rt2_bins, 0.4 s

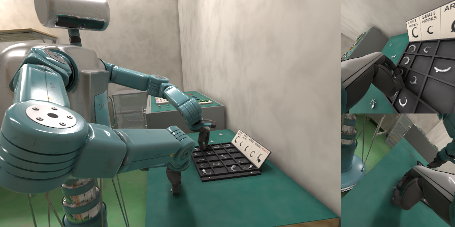R 376 -220 -4, 0 1 -100, 11 99 1, 2, tips 18 35 107, 18 59 108, 6 43 74. L 530 24 12, 0 0 -100, -50 -86 0, 0, tips 18 -38 106, 19 -54 108, 6 -45 63. Base. Camera 338 -770 372, 7 97 -23, 99 -10 -8

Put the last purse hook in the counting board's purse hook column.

0 128 128 128 128 128 128 253 128 130 128 129 123 127 128 128 128 127 130 132 128 128 125 241 128 133 129 127 122 128 128 129 132 128 128 128
